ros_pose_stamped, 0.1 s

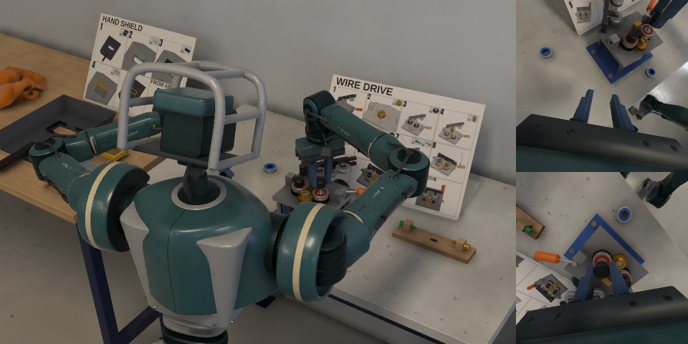R 516 -52 153, 1 1 -100, -69 73 0, 27. L 480 185 155, 30 -49 -82, -85 -53 1, 32. Base. Camera -995 -629 1268, 74 37 -56, 41 -91 -6
right_pose: {position: {x: 0.5164, y: -0.0521, z: 0.1530}, orientation: {x: -0.369, y: 0.930, z: 0.002, w: 0.006}}
right_gripper: {position: 0.0266}
left_pose: {position: {x: 0.4805, y: 0.1852, z: 0.1552}, orientation: {x: 0.835, y: -0.460, z: 0.262, w: 0.148}}
left_gripper: {position: 0.0317}
base: {forward: 0.0000, left: 0.0000, turn_left: 0.000}

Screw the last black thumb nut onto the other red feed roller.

right_pose: {position: {x: 0.5167, y: -0.0509, z: 0.1481}, orientation: {x: -0.369, y: 0.929, z: 0.003, w: 0.007}}
right_gripper: {position: 0.0003}
left_pose: {position: {x: 0.4805, y: 0.1851, z: 0.1552}, orientation: {x: 0.835, y: -0.460, z: 0.263, w: 0.148}}
base: {forward: -0.0002, left: 0.0000, turn_left: 0.000}
